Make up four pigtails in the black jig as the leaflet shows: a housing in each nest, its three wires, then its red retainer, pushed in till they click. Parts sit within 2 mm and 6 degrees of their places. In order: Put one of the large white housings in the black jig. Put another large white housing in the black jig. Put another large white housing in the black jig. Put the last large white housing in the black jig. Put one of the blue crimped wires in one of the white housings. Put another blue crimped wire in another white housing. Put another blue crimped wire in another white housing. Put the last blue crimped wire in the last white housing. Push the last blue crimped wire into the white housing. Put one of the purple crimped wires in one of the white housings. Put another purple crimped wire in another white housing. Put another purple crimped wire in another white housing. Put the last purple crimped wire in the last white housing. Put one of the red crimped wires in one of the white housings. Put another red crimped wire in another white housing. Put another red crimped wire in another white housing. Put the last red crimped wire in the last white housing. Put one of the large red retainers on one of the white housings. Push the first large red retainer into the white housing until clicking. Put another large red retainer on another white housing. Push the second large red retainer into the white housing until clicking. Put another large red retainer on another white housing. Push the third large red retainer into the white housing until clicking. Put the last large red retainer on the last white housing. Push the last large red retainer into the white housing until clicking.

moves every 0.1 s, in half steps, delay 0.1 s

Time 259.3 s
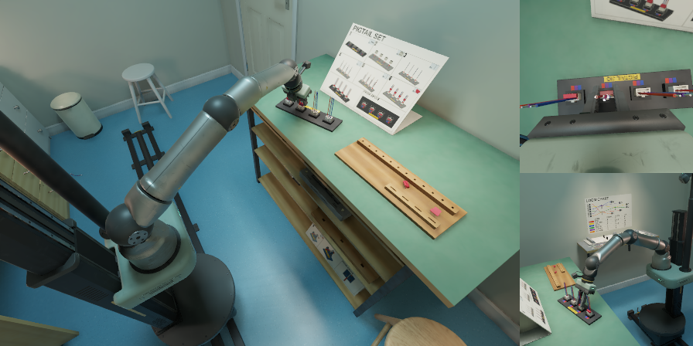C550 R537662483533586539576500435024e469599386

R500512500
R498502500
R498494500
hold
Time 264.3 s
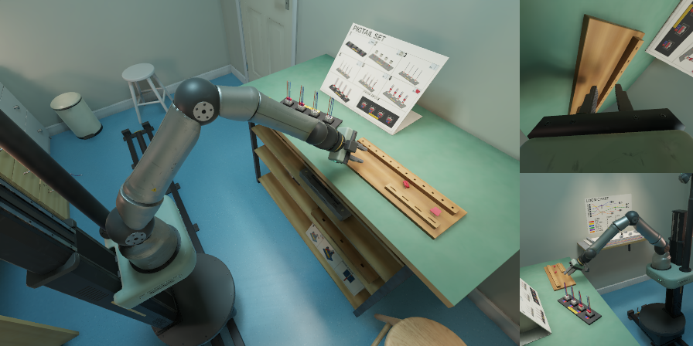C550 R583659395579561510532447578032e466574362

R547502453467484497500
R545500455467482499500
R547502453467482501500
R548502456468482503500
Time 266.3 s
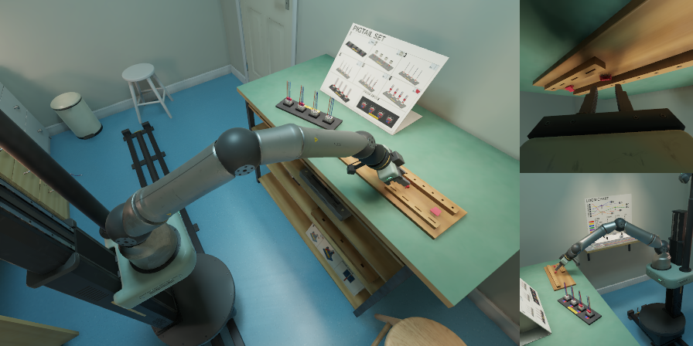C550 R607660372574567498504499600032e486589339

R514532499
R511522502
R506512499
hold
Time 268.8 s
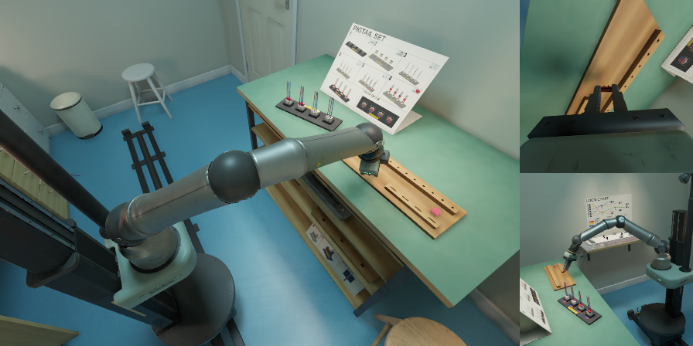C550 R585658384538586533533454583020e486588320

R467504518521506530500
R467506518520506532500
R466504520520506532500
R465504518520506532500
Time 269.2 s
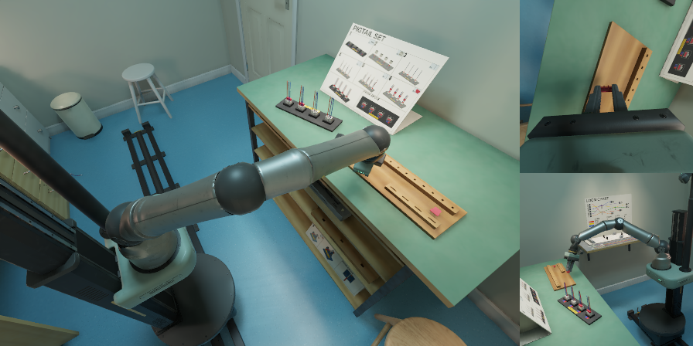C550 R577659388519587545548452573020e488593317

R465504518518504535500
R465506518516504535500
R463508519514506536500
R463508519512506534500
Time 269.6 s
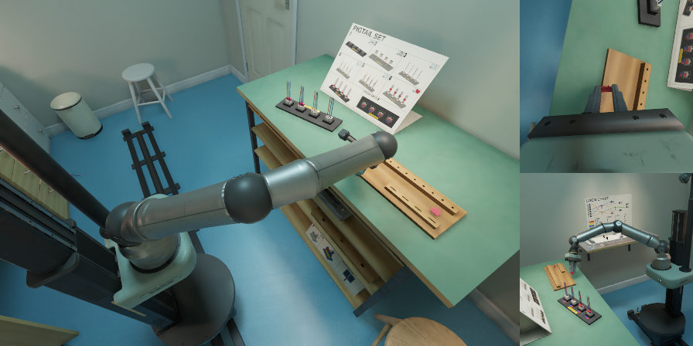C550 R569660392499583556563458565020e491599316

R465508518510506535500
R463508519510506537500
R463510519510508537500
R462514521506508538500
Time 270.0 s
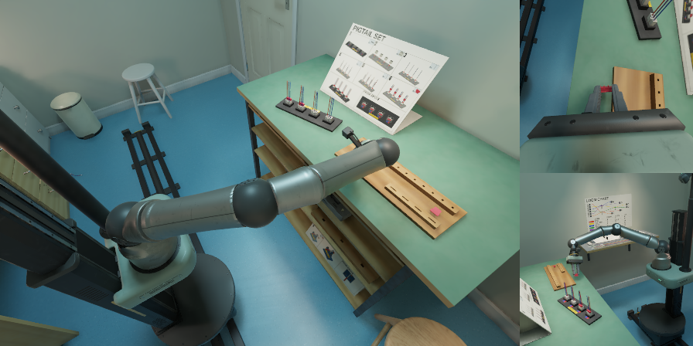C550 R561662396480576562577472558020e494604317

R460514521504506538500
R459516519504506536500
R463514517504508534500
R469516515501506531500
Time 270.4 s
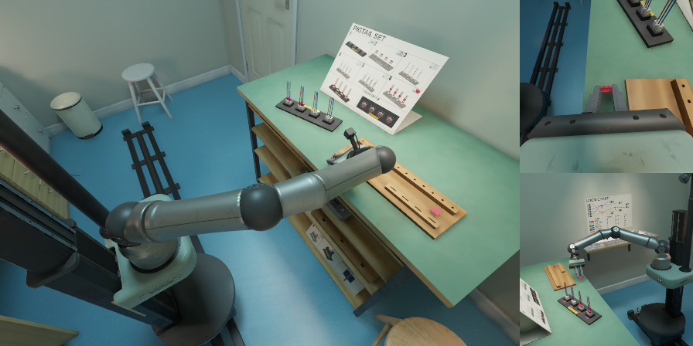C550 R553665400464566566585493553020e496610318

R482522510500504518500e508526498
R493524504
R500516498
hold
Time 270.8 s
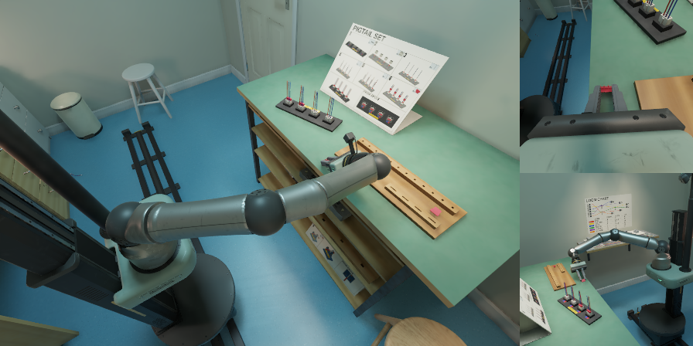C550 R550669402460562567586500551020e497614317

hold
R500502500500500500511
hold
hold
hold
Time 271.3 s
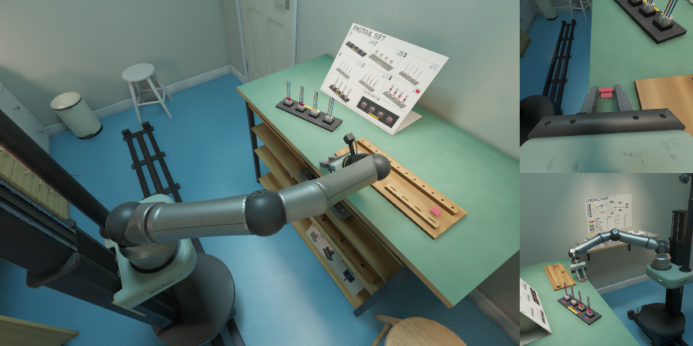C550 R550669402460562567586500551031e497614317

hold
hold
R505478493498500498500
R509460486495498497500
R506470490485498489500
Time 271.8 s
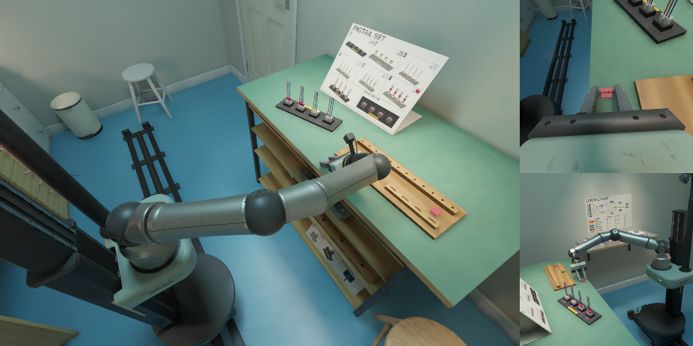C550 R551666401460563566586500551031e497611318

R500492500475496481505
R497498505470496478500
R499502504470498478500
R497504503468498478500
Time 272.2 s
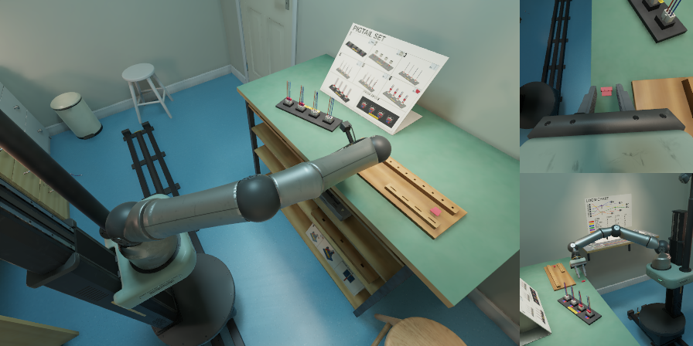C550 R551664400469579552584498554036e493601323

R497504503467500481500
R498502502467502481500
R500502500467500481500
R500500502467500481500
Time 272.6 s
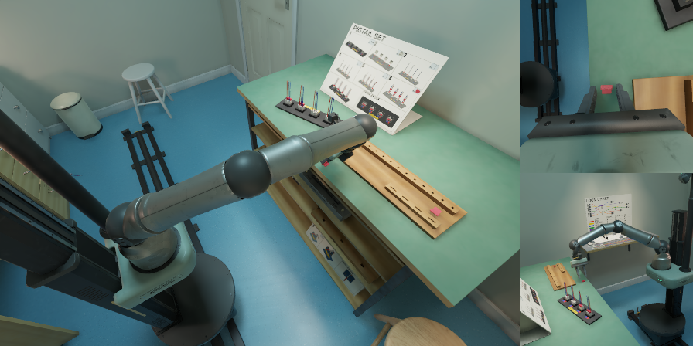C550 R550665401482593531584499554036e488592333

R498502502467502481500
R498502500467504481500
R500500500467504481500
R500500500467504481500
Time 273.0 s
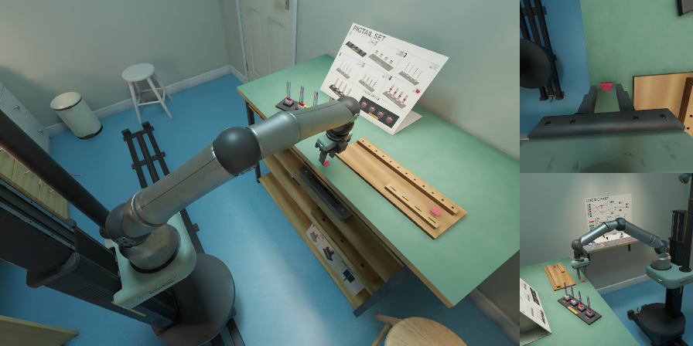C550 R550665401496600507585500553036e483586343

R500500500469504480500
R500500500469504480500
R498498500467504481500
R498498502467504479500
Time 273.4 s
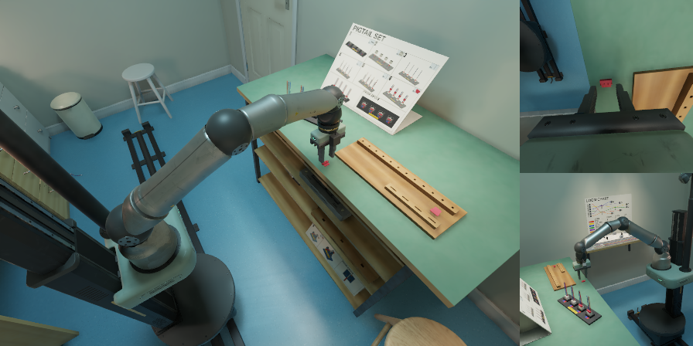C550 R550665401510598482587500550036e479584354

R500498502467502479500
R500500500467502481500
R498500502469502480500
R498498502469502480500
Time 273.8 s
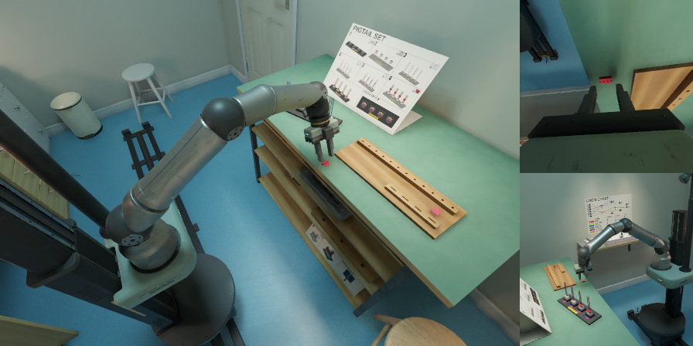C550 R550665401524588459587499548036e475586366

R498498502467502481500
R498498502467500481500
R495498505467498481500
R495496505467498481500e489530543
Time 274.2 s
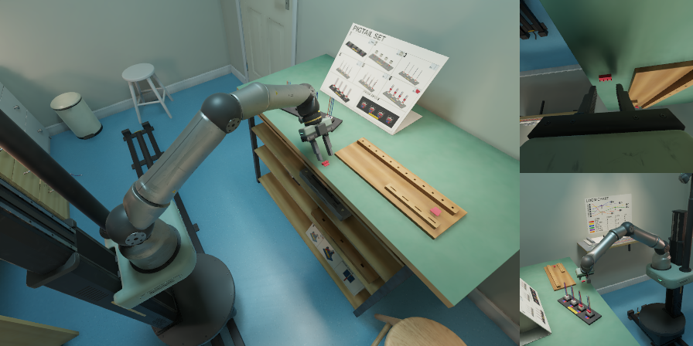C550 R550664402536571439587498548036e471591377

R495498507468498485500
R497498505473498490500
R497498505482498492500
R500500500491498496500
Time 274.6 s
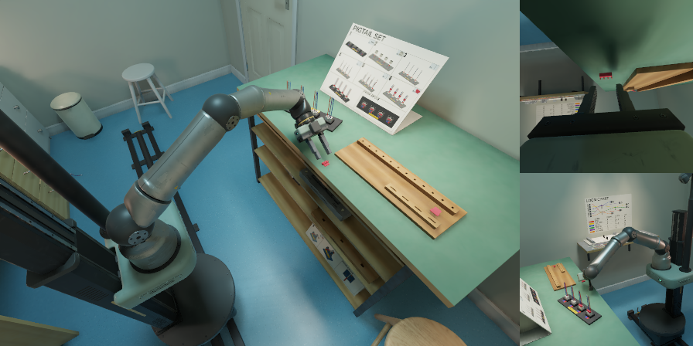C550 R549664403543552426586499550036e469597384

R500500500
hold
hold
hold
hold
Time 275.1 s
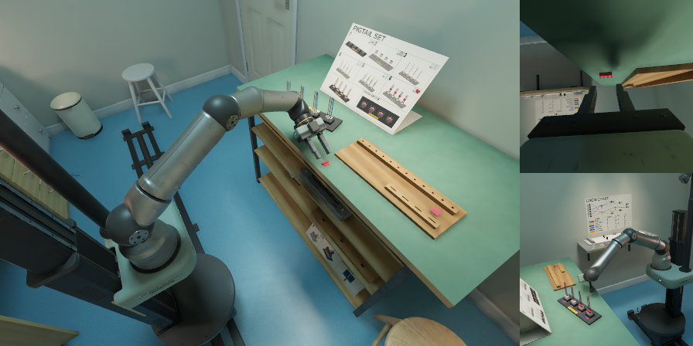C550 R549664403544550425586500551036e469597384

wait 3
R505514493
R509526486
R509528486
R506522490
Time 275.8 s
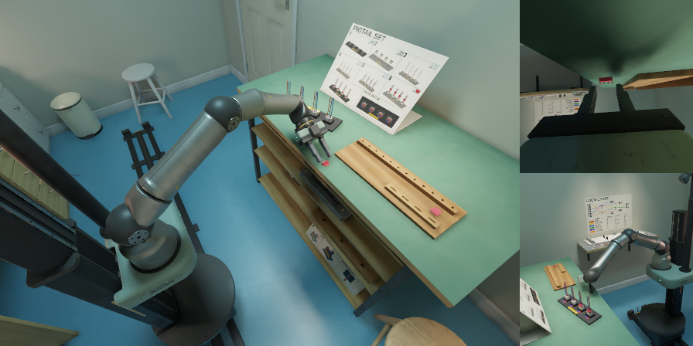C550 R550668401544550425586500551036e471598384

R505512495
hold
hold
R500500500500502500464
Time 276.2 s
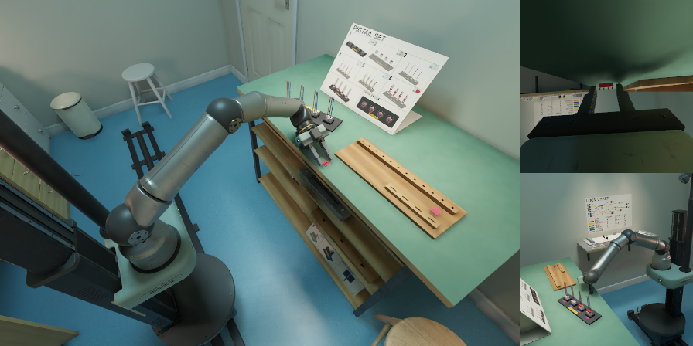C550 R551669400544550425586500551036e471599384

hold
hold
hold
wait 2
R494478508
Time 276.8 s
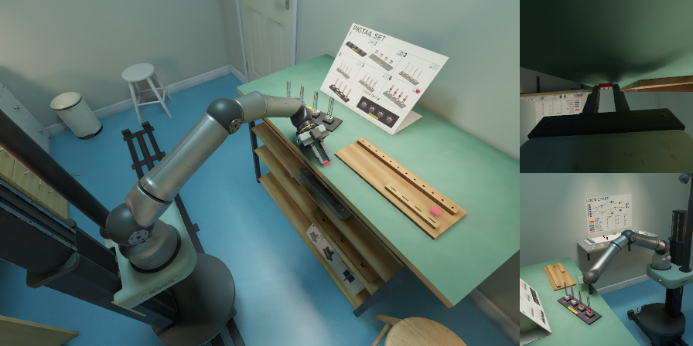C550 R551669400543550425587500550024e471600384

R490456519503500497500
R491440533515502493500
R495436542524506488500
R498434546529508485500
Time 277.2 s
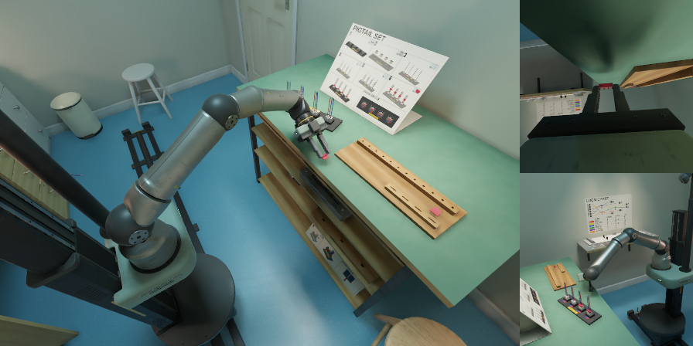C550 R549659406545554428587493549024e468594384

R500438545531506483500
R501442543533506482500
R501444543534508486500
R501452541534508488500
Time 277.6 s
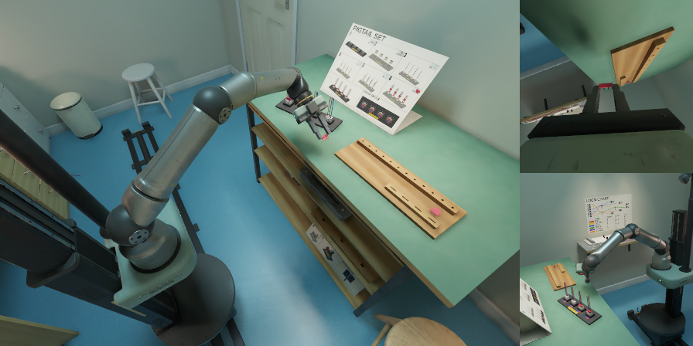C550 R549646415548564440587471539024e465588382

R499462541535508490500
R501466541535506492500
R501464541537506492500
R501466541537508492500
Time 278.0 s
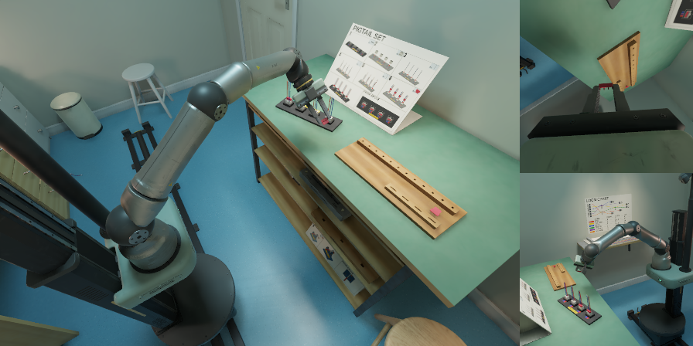C550 R549637425550574456586456524024e463584380

R501472541536508494500
R501478541536508496500
R499480541536510498500
R501484541535510500500
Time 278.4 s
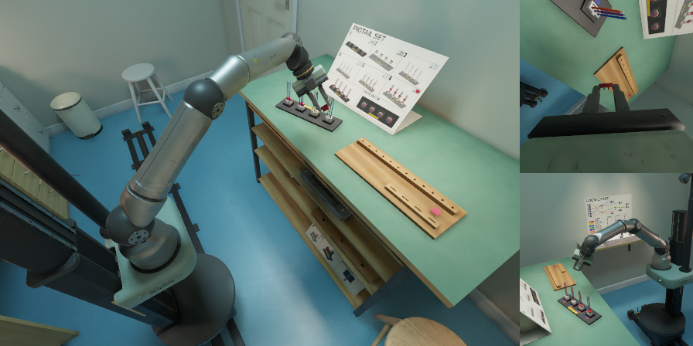C550 R549631434551582474585448505024e463582378

R501486539537508500500
R499486539537510500500e506490480
R499486541535510500500
R501494541536510504500
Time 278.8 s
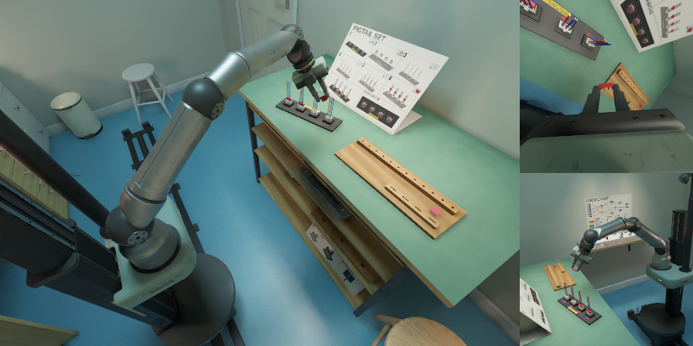C550 R549627443550586493585449484024e464581375

R499498541536510506500
R499502541534512507500
R499504541534512507500
R499504543535512509500
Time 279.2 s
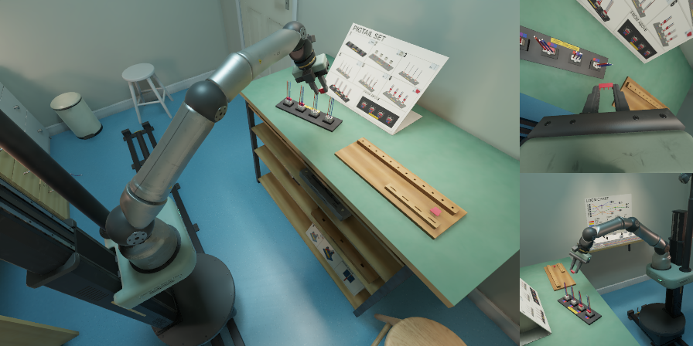C550 R549627452547588512584460464024e465581374

R499506541535512509500
R499516543533514511500
R499522543532516513500
R500526545532514513500
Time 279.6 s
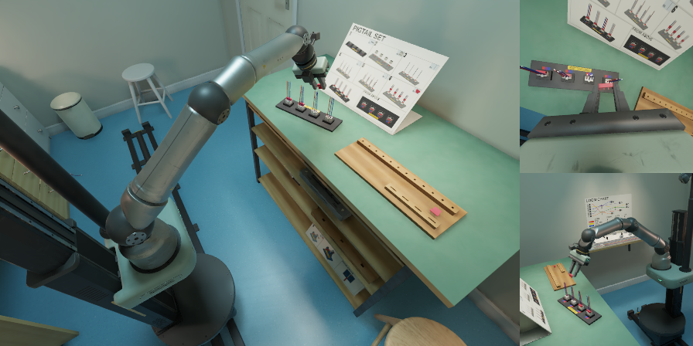C550 R549630461542586530582478447024e468584373

R499526541530514514500
R499538533520512516500
R502552526510510516500
R501560514501506512500
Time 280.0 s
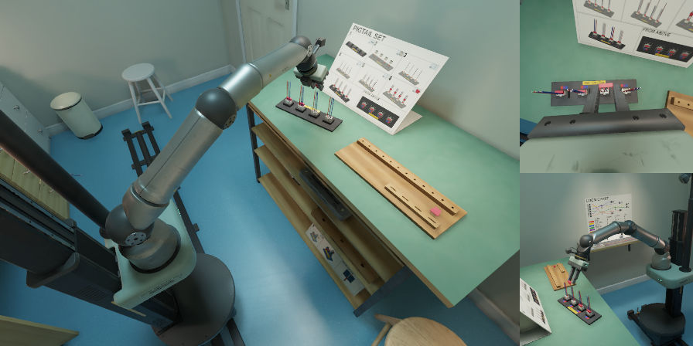C550 R549637469536584541577498436024e471590375

R498568502494502510500
R500572498493500506500
R500570498
R499556496
